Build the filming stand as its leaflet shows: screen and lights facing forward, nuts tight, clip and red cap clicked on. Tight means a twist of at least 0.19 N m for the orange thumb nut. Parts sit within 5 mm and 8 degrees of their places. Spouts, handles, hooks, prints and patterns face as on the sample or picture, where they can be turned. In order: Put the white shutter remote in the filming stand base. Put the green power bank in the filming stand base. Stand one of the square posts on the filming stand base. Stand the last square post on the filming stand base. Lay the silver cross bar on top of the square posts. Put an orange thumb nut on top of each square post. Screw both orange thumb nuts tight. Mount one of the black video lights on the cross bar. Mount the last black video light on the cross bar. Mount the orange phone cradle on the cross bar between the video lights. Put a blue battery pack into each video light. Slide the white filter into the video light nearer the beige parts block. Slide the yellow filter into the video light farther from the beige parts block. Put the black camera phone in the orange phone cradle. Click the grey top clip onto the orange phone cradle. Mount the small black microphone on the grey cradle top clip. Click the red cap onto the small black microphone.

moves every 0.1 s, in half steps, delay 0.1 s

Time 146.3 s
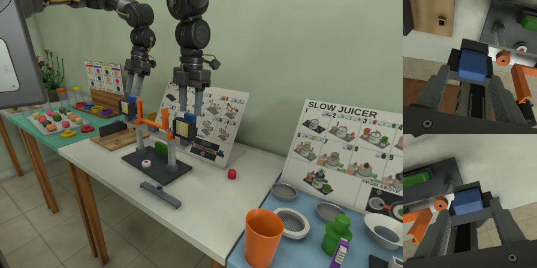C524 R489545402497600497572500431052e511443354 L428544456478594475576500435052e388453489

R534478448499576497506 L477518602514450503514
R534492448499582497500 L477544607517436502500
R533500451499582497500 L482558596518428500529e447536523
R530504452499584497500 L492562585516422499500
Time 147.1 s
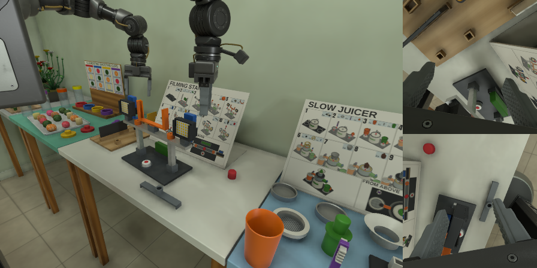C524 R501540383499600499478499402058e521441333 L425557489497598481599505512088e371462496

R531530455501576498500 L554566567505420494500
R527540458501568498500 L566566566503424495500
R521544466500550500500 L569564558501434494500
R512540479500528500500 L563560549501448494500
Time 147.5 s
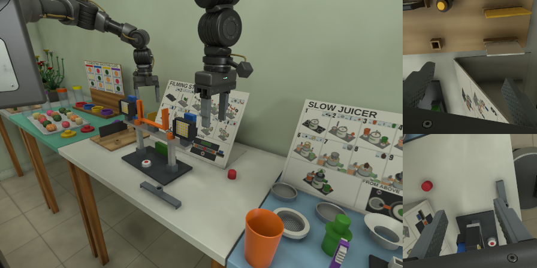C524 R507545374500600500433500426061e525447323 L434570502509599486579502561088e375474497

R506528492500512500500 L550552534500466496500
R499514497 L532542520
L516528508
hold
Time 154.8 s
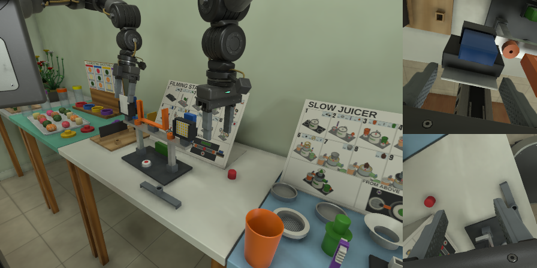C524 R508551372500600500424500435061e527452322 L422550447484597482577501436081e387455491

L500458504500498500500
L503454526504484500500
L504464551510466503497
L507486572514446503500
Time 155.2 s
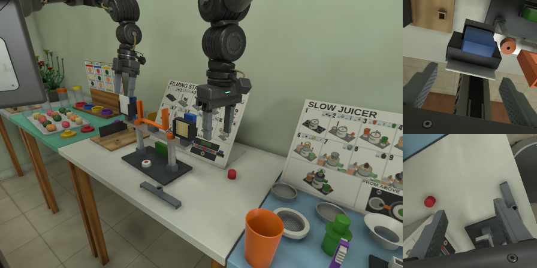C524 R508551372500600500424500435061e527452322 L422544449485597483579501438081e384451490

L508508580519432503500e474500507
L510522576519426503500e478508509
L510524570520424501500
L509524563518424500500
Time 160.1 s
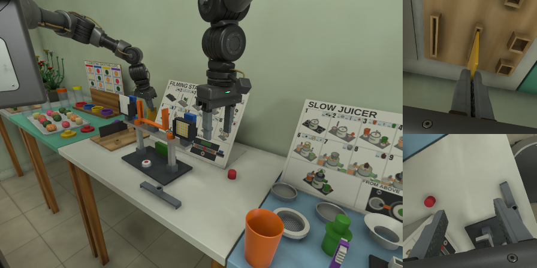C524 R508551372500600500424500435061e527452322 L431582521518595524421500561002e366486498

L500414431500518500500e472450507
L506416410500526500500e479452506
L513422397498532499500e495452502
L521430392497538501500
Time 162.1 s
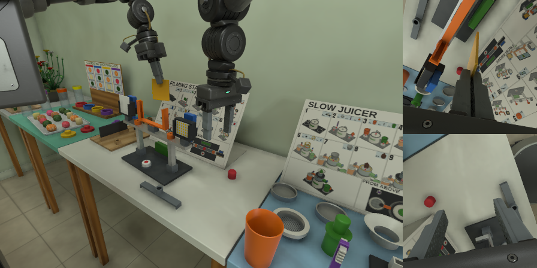C524 R508551372500600500424500435061e527452322 L464530429526596486536504593002e401452482

L566476392500538500500e584478423
L565486394500534500500e582486418
L566496397498530499500e578498418
L556514412498520499500
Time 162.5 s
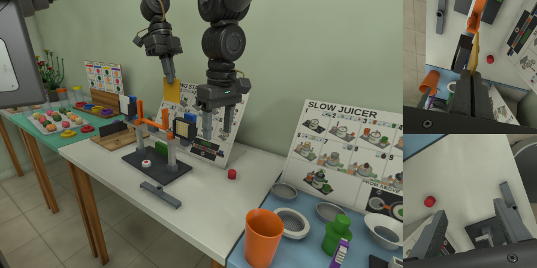C524 R508551372500600500424500435061e527452322 L476526408521596480558504581002e418448468

L545528431500514500500
L526536460
L511534481
L503522495
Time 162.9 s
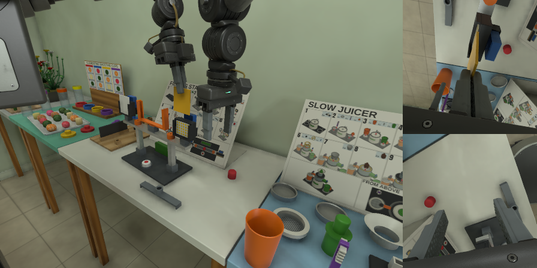C524 R508552372500600500424500435061e527452322 L484531396519596478565504576002e429451455

hold
hold
hold
hold
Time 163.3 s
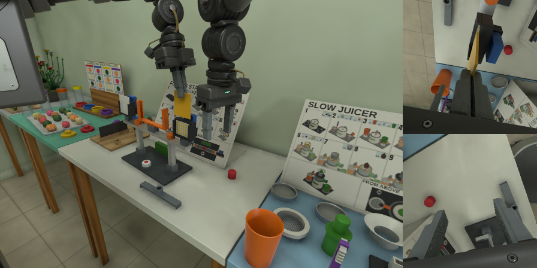C524 R508551372500600500424500435061e527452322 L484533396520596478564504576002e430453455

L499506502
L499512502
L499516502
L499516502
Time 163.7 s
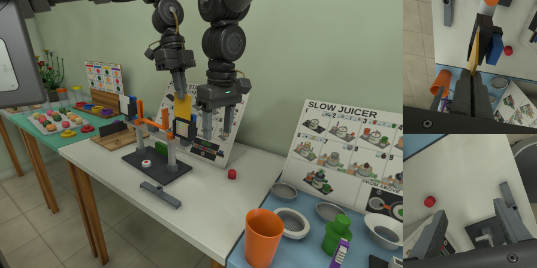C524 R508551372500600500424500435061e527452322 L484534396520596478564504576002e430454455

L500518500
L500522500
L499528497
L498534499
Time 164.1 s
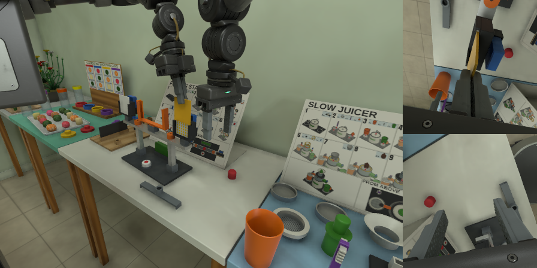C524 R508551372500600500424500435061e527452322 L484538396520596478564504576002e431456455

L498540499
L498542499498500499500
L498540499
L498534499e502516501
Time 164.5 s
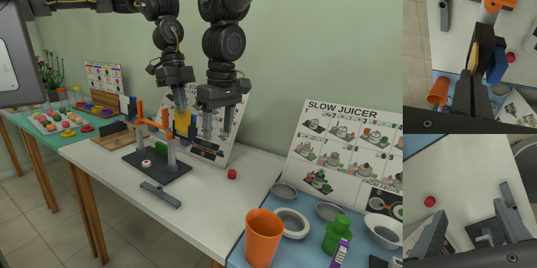C524 R508551372500600500424500435061e527452322 L484546396520595478565505576002e431462455

L500520500e504508495
hold
hold
L498500499
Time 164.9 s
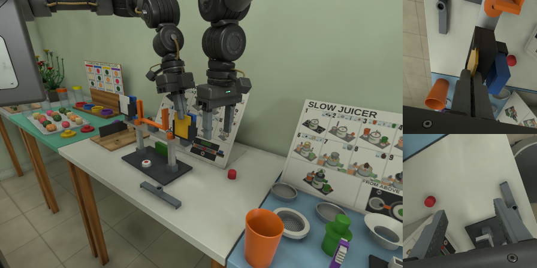C524 R508551372500600500424500435061e527452322 L484549396520595478564505576002e432464455

hold
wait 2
L500500500500500500515
hold
hold
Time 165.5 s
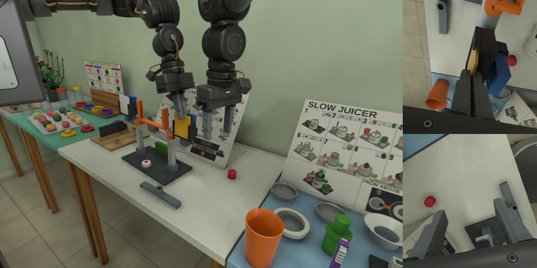C524 R508551372500600500424500435061e527452322 L484549395520595477564505576002e432465455

hold
hold
hold
R493500501500496500500 L498488499
R479502503501490498500 L500468500
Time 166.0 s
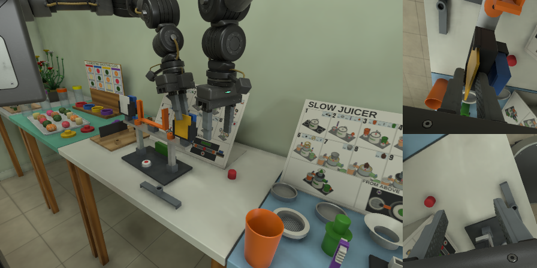C524 R508551372500600500424500435061e527452322 L484549395520595477564505576017e432465455

R458516495502474496497 L494444508502502501500
R436540480504450495500 L483426521503506499500
R427558467504432495500e503538521 L465424541504512500500
R427562462505422494495e500544527 L444438564507518499500
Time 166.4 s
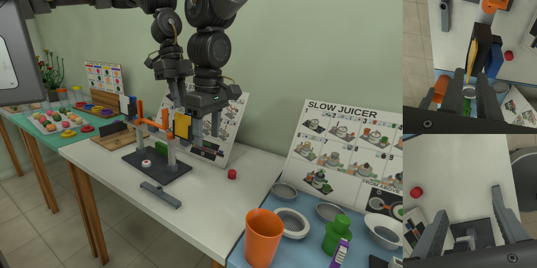C524 R500556370502600502441503420058e527454325 L482538398520596478566503575017e430458457

R434556466504420491489 L428458578508524497500e432456562
R436554471503418490500 L418474587510530498500e421460570
R437552478503418490500 L412488588510534498504
R438556485503418488500 L410498588512536499500
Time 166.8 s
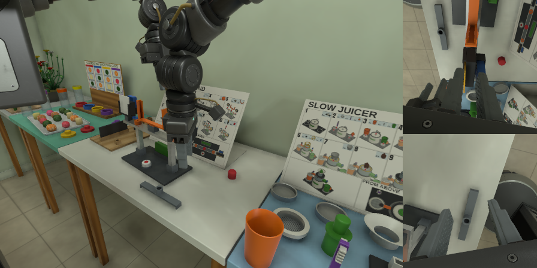C524 R487568363505600507491507401047e527463331 L469530413518596481578498563017e418449468

R440558495502418487500 L412504584512536499506
R439560506500420487500 L417508579513538500500
R442564523501420485500 L416512577513540502503e424494545
R445566544501422485500 L418516576513540502500e424496541
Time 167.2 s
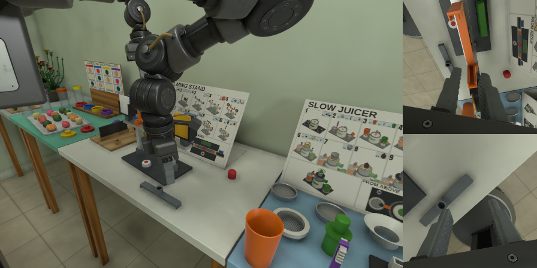C524 R475579363508599511544507411047e523477344 L452531429515598484591493541027e402447481

R456564559500430487500 L420518572511538501503e423502538
R467556568499444488500 L422522569511540501500e424508536
R482544560500464491500 L423524567511540501500e422510536
R491532545 L423528567511542501500
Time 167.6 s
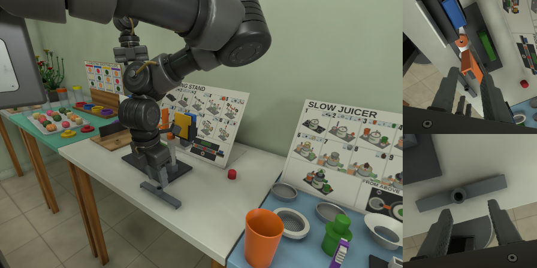C524 R467591374511598515578501438047e514491357 L437535443511599488598491515029e387447488

R497520525 L420532568510542503500
L421534566510540503500
R499502502 L421540566510540503500
L421546566510540503500e421530519
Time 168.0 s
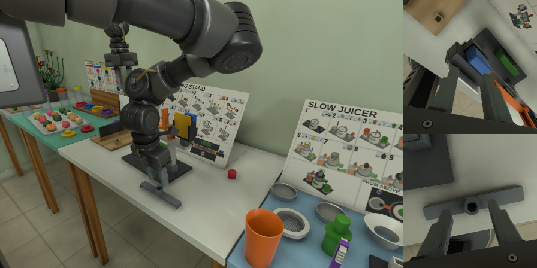C524 R466594379512598516581500441047e511495360 L421541456507599492599492487029e371452494

L420554568509542504500e423534516
L422562569507540504500e423540511
L426570564507538504500
L431578560507536504500
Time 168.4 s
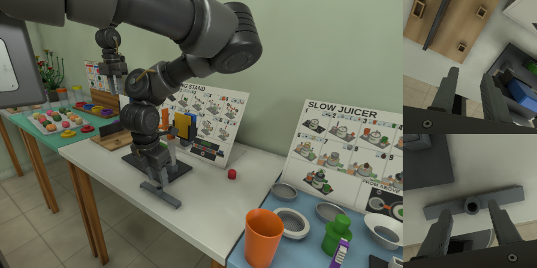C524 R466594379512598516580500441047e511495360 L406552469504600496592495461029e356459498

L439586552507532504500
L449596544505528503500
L462596533504522502500
L476588522504514502500
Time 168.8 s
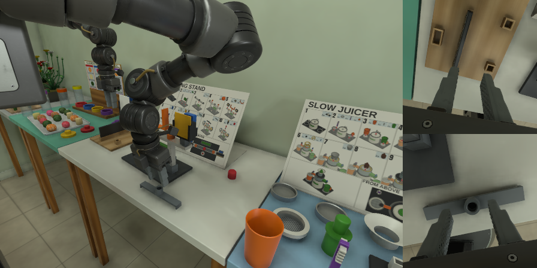C524 R466594379512598516580500441047e511495360 L395570479501600499582498443029e345470499

L488570512e509534500
L496552505
L499532502
L500516500
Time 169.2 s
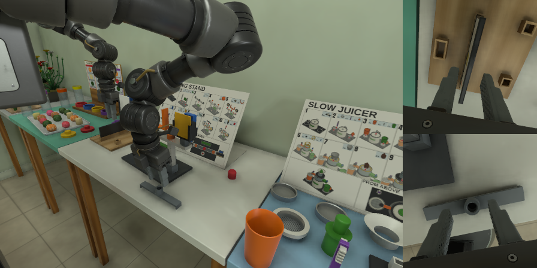C524 R466594379512598516580500441047e511495360 L393583482500600500579500439029e346477499

hold
R500500500
hold
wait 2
L503516499e500516500
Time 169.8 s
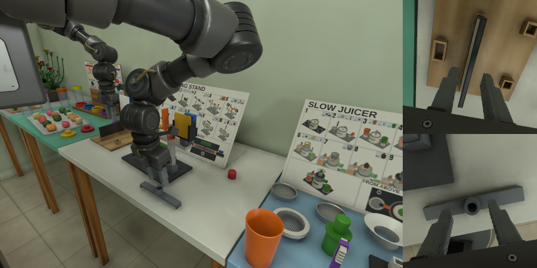C524 R466594379512598516580500441047e511495360 L393584482500600500580500439029e346479499

L503534499498502499500e496534498
L500546500
L499546502
L500538500
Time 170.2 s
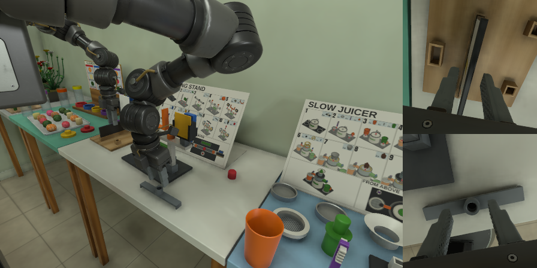C524 R466594379512598516580500441047e512495360 L393590482500600499579499439029e346484499

L499528497
L501516498
L500506500
hold
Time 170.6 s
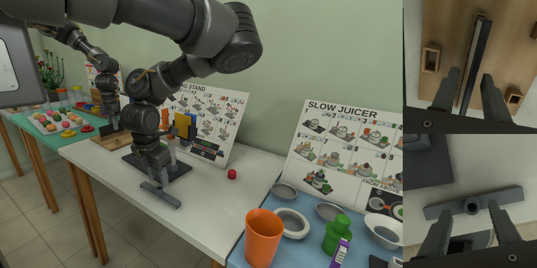C524 R466594379512598516580500441047e512495360 L393595481501600499579499439029e347487498

L500498500500500500477
hold
hold
hold
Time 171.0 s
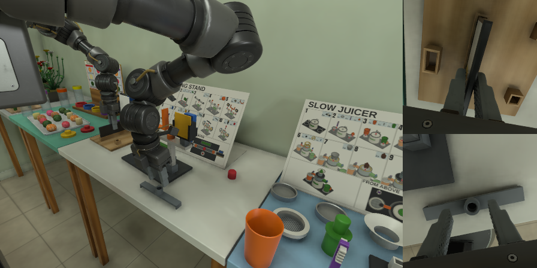C524 R466594379512598516580500441047e512495360 L393595482500600499579499439008e347487498

hold
hold
L500500500500500500497
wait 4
L500482500
L501462498
L504440500
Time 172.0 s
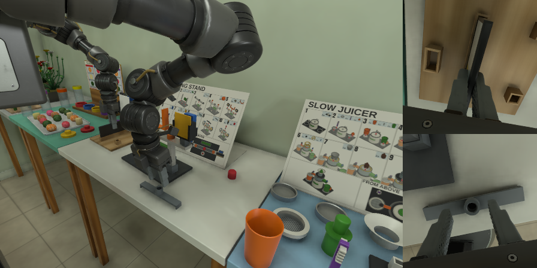C524 R466594379512598516580500441047e512495360 L393593482500600499579499439008e347487498

L511428501500498500500
L536418504500488500500
L561414508500478500500
Re500500500 L583412512500468500500e563448504
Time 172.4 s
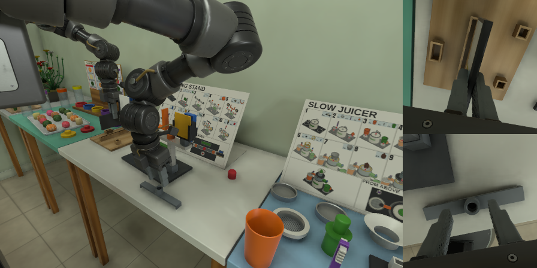C524 R466594379512598516580500441047e512495360 L397579482501600499582499443008e346480499

L588416512500464500500e570448498
L586420506500460500500
L580424501502458501500
L578426496500458500500e567446490
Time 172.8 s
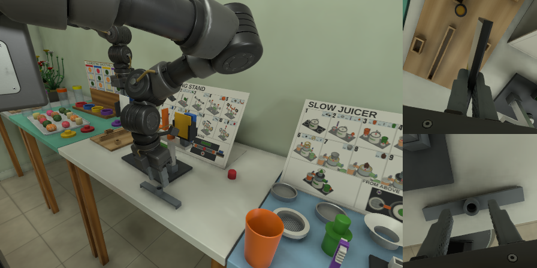C524 R467594379512598516580500441047e512495360 L413564484501600499593499464008e358471499

L571430490499458502500e570440485
L568432484499458502500e565438481
L565434476500458500500e563438475
L561436467500458500500e557444474
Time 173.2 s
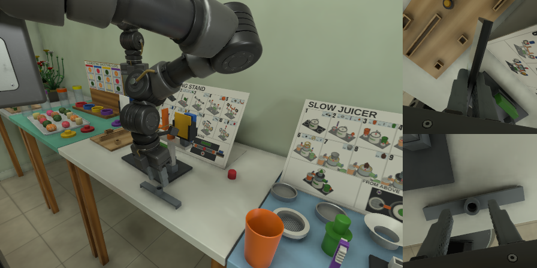C524 R466595379512598516580500441047e511495360 L427550482500600499600500492008e371460496

L555438460500458500500e555452474
L551444451500458500500e553450470
L548446443500458500500e552448467
L544452433500458500500e552458467
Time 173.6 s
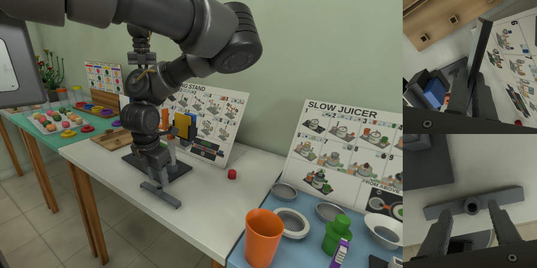C524 R466594379512598516580500441047e511495360 L438539474501600500598499520008e381450491

L541456425500458500500e552466466
L539460416500458500500e554458457
L536464413500458500500e556460454
L532470402500458500500e558468455
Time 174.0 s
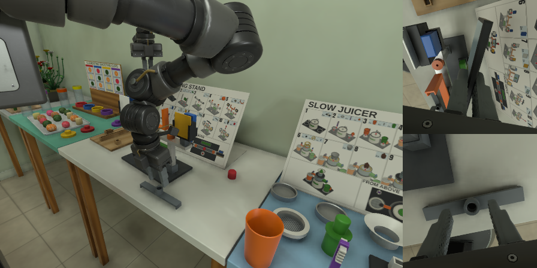C524 R466594379512598516580500441047e512495360 L446531459500600500588500547008e391441484

L532476393498458499500e560482456
L529486385498460499500e567490450
L527498386499464502500e570498448
L520512401499474502500e567508450
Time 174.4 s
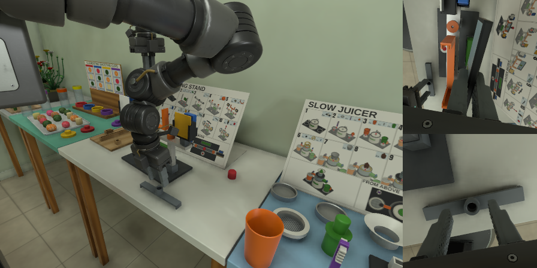C524 R466594379512598516580500441047e511495360 L452527438501600500573500569008e403437475

L516522417500482500500e558518459
L510528447e539520475
L504528473e524518487
L499520493e510512498
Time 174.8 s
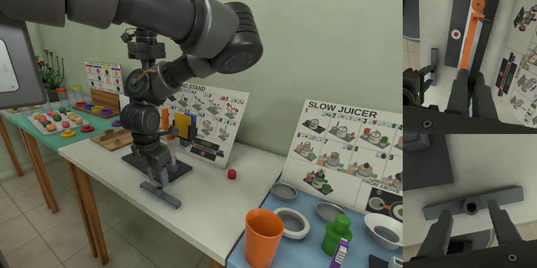C524 R467594379512598516580500441047e512495360 L454531424500600500565499576008e415439466

Le501506503
hold
hold
hold
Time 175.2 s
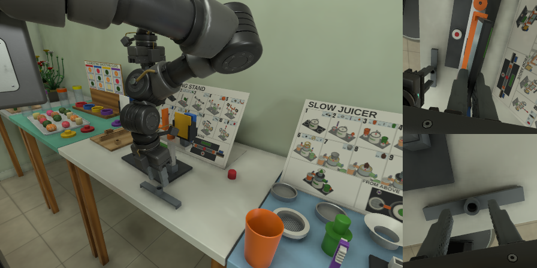C524 R466594379512598516580500441047e512495360 L454533424500600500565500576008e416441466

L500504500
L500512500499498502500
L500516500
L500516500
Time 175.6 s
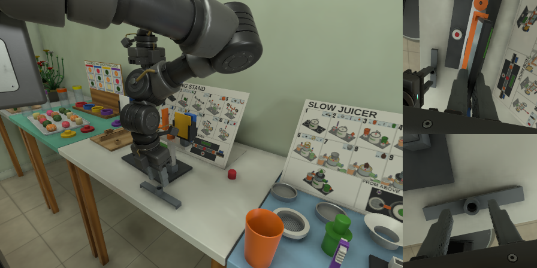C524 R466594379512598516580500441047e512495360 L454535424500600500564500576008e416442466

L500516500
L501520498
L501526498
L500534500
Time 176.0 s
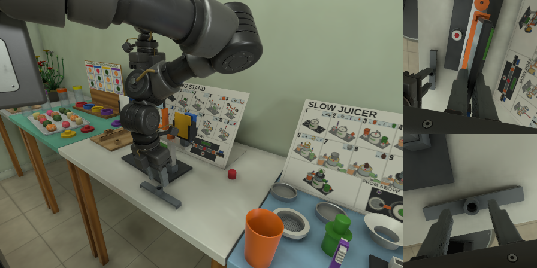C524 R466594379512598516580500441047e512495360 L455538424500600500564500577008e417444466

L500540500
L500542500
L498542499
L498542499e507524504
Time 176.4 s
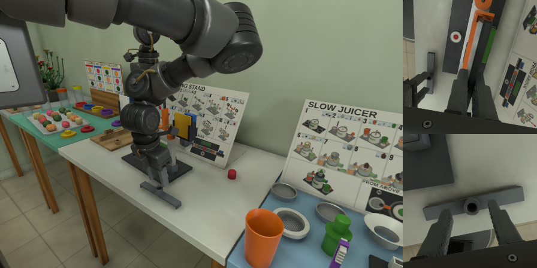C524 R466594379512598516580500441047e512495360 L455546424500600500564501577008e420450467

L498538499
L500530500
L500518500
hold
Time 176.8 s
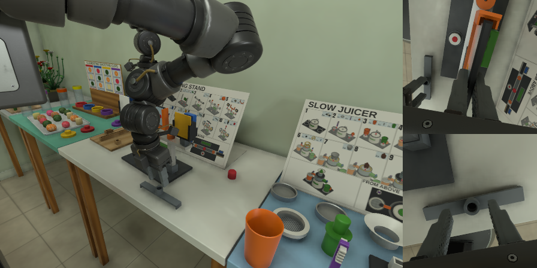C524 R466594379512598516580500441047e512495360 L454553424500600500564501577008e421455466

hold
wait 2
L500500500500500500514
hold
hold
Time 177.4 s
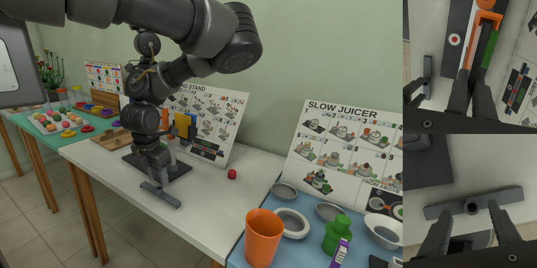C524 R466594379512598516580500441047e512495360 L455554424500600500564500577008e422456467

hold
R500502500 L498496499
R501514498 L500486500
R501526498e503530484 L500472500
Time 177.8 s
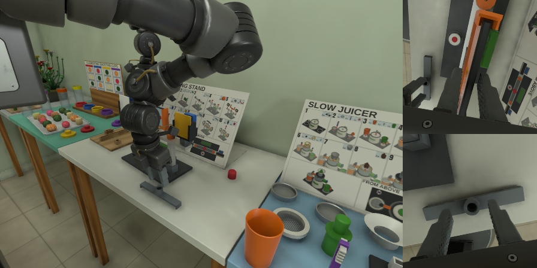C524 R466595379512598516580500441047e512495360 L454553424500600500564501577022e422456467

R501534498e504546473 L500460500
R501534498500498500500e505546471 L500456500
R501530498 L500462500
R500522500 L500472500
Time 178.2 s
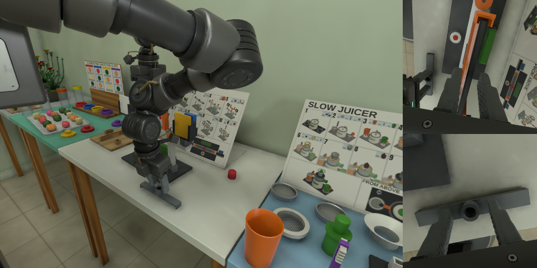C524 R467601379512598516581500441047e512502356 L455546424500600500564500577022e420451467

R497512501 L498486499
hold
hold
R500500500500500500465
hold
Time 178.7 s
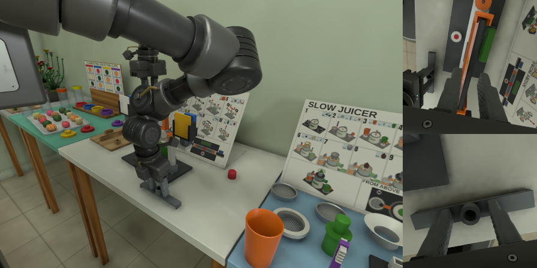C524 R467603379512598516581500441047e512505354 L454544424500600500564501577022e419449466

hold
hold
hold
L500498500
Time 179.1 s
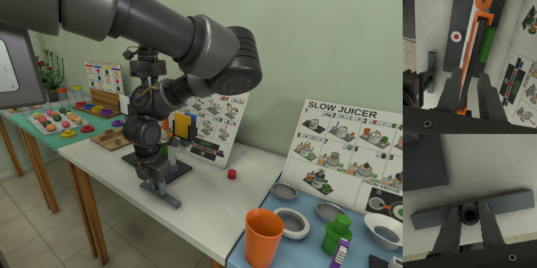C524 R467603379512598516581500441023e512505354 L454544423500600500564501577022e419449466

hold
hold
hold
R500478500 L498480508
R500454500 L495460520500498500500
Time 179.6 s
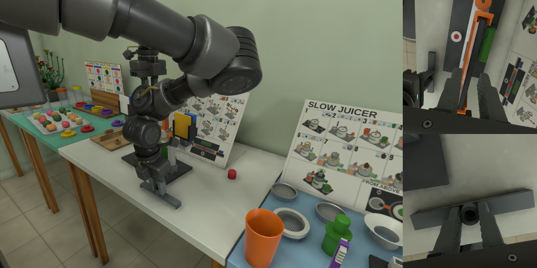C524 R467603379512598516581500441022e512505354 L454543424500600500564501577022e419448466

R498422508500502500500 L488452552500494500500
R494404513 L477466584500490500505
R490390524e487396549 L467492609498488499500e424494561
R486388533498502499500e481384553 L459514616498486499508
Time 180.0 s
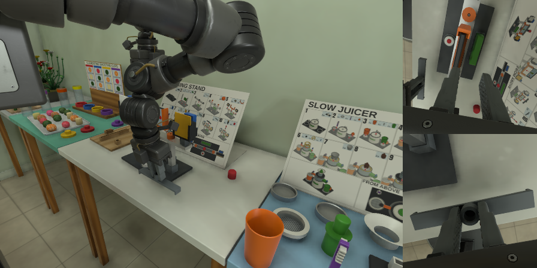C524 R466588380511598517580501441022e512495359 L452536435500600500561500579027e411444472

R485390544e466364555 L454532613500484500500
R483394549500504500500e463366544 L450542607502482501508
R480398555e463380531 L447550599502482501500
R478400558500504500500 L444556595500482500500
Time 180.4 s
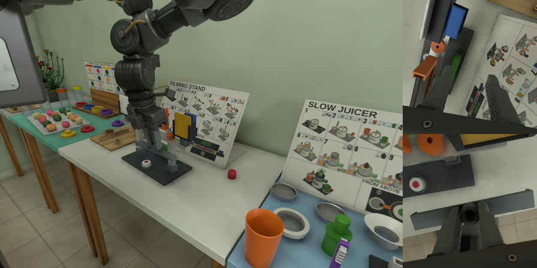C524 R463567389512598516579500439022e507470369 L443542456500600499552501585042e397447484

R477404565 L443560594500480500500
R476406571500504500500 L439562593503480499500
R476412577 L438564590503480499500
R477416580 L438566586502482501503e433544527
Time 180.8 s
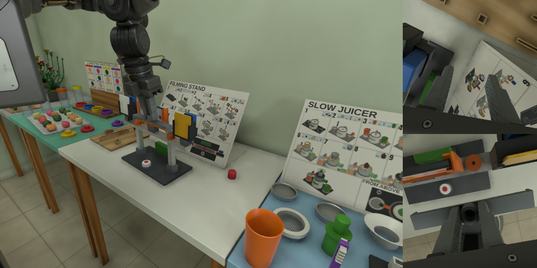C524 R459548401513598515578500437022e500452372 L432554475500600499541500591042e382456492

R479422583500502500500 L439568584500482500500e438542521
R481434584 L441570580500484500500e443542517
R488466579500502500500 L440574577500484500500e444546515
R493500564 L444576573503486499500e450558511
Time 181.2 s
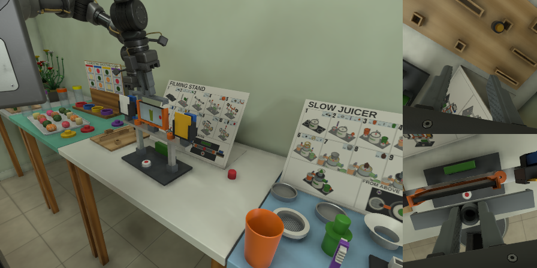C524 R455534417513598515577500437022e492442374 L420567491500600499530501595045e370464497

R500524540 L452576561503490499500e461560508
R501530516 L465570545500494500500e475556506
R501520503 L481554526
L490540511
